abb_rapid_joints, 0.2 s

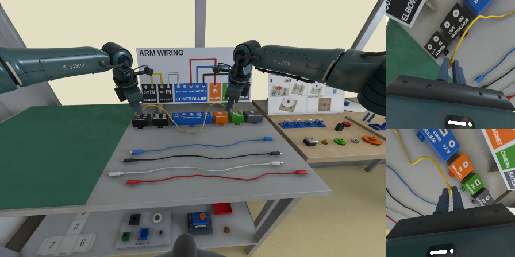R joints 110 27 -106 68 -79 78 -26, 620 -174 113, 26 4 -96, 87 -43 22, 11. L joints 114 29 -111 74 -81 75 -16, 615 187 112, 31 2 -95, -81 -52 -28, 11. Torso joints 232. Base. Camera 117 -4 376, 81 -4 -59, -5 -100 0
T_ROB_R: MoveAbsJ [110.4,27.0,-106.1,67.7,-78.6,77.9,-25.7], vmax, fine, tool0;
T_ROB_R: g_MoveTo 10.6;
T_ROB_L: MoveAbsJ [113.6,29.1,-110.7,73.7,-81.0,74.9,-16.3], vmax, fine, tool0;
T_ROB_L: g_MoveTo 10.9;
Set_torso [232.5];
Set_base [0.0,0.0,0.0];

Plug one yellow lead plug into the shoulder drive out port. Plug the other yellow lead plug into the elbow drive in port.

T_ROB_R: MoveAbsJ [110.6,26.9,-103.7,70.7,-79.4,70.0,-14.4], vmax, fine, tool0;
T_ROB_R: g_MoveTo 0.0;
T_ROB_L: MoveAbsJ [115.5,33.3,-110.6,77.3,-82.3,66.0,-6.3], vmax, fine, tool0;
T_ROB_L: g_MoveTo 0.0;
Set_torso [231.4];
